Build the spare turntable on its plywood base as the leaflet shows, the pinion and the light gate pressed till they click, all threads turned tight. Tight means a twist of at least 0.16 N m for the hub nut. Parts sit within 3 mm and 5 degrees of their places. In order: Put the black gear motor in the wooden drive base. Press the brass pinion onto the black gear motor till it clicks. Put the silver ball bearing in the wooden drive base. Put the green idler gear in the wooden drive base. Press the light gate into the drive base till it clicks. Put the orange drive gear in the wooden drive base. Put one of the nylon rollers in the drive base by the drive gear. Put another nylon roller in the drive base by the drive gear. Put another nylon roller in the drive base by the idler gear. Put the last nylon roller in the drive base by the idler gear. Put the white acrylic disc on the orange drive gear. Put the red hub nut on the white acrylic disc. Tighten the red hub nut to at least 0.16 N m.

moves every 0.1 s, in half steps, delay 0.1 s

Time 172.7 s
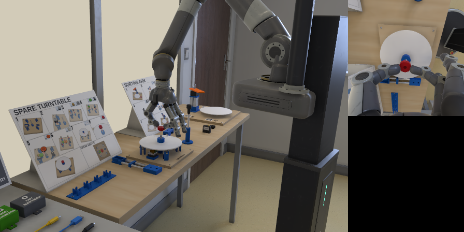C516 R491610593500600501591500458021t500475658i530594676m500519660r470595677e540455594

R500508498
hold
hold
R500500500500500500500
hold
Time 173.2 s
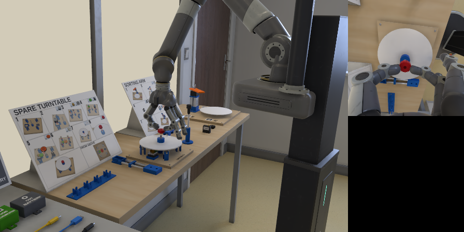C516 R491612592500600500591500459021t500475658i530594676m500519660r470595677e539456595

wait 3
R500504500
R500510502502500502500
R500512500
R500512498
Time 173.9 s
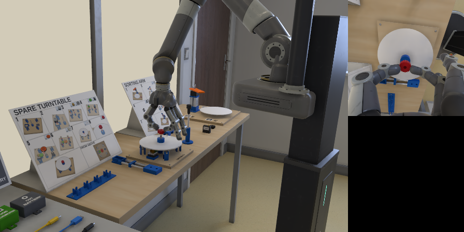C516 R491613592499600501591501459021t500475658i530594676m500519660r470595677e538457594

R500510500
R500510502
R500510502
R500510500
